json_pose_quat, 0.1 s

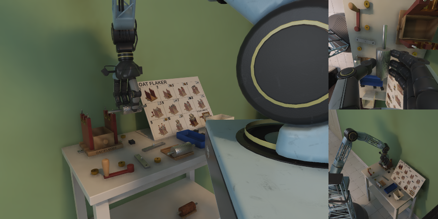R 428 -524 991, -5 6 -100, 63 -77 -8, 33, tips 0 -30 175, 30 27 178, 0 27 178, -30 27 178. Base. Camera 216 295 1155, 9 -97 -22, -100 -9 -4
{"arm": {"position": [0.428, -0.524, 0.991], "rotation": [0.038, -0.941, -0.336, 0.012], "gripper": 0.033, "thumb": [0.000, -0.030, 0.175], "index": [0.030, 0.027, 0.178], "middle": [0.000, 0.027, 0.178], "ring": [-0.030, 0.027, 0.178]}, "base": [0.000, 0.000, 0.000]}

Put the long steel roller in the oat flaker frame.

{"arm": {"position": [0.484, -0.536, 1.004], "rotation": [0.015, -0.942, -0.336, 0.002], "gripper": 0.019, "thumb": [0.000, -0.005, 0.165], "index": [0.030, 0.012, 0.173], "middle": [0.000, 0.012, 0.173], "ring": [-0.030, 0.011, 0.173]}}
